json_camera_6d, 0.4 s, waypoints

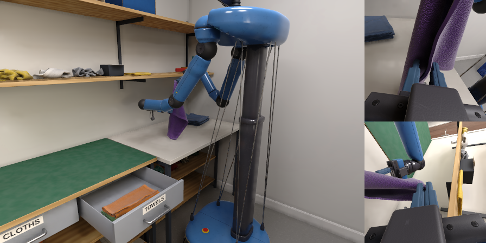R -29 -306 1654, -78 49 -40, -31 -85 -43, 4. L -93 -82 1690, 83 18 53, 49 22 -84, 22. Base. Camera 1383, 1 -97 -25
{"right": {"position": [-0.029, -0.306, 1.654], "rotation": [0.547, 0.214, -0.810, -0.310, -0.847, -0.433], "gripper": 0.004}, "left": {"position": [-0.093, -0.082, 1.690], "rotation": [0.274, -0.957, -0.095, 0.487, 0.223, -0.845], "gripper": 0.022}, "base": [0.000, 0.000, 0.000]}

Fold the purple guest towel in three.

{"right": {"position": [-0.029, -0.306, 1.654], "rotation": [0.547, 0.214, -0.809, -0.309, -0.847, -0.433], "gripper": 0.007}, "left": {"position": [-0.094, -0.081, 1.690], "rotation": [0.274, -0.957, -0.095, 0.487, 0.223, -0.844], "gripper": 0.022}, "base": [0.000, 0.000, 0.000]}
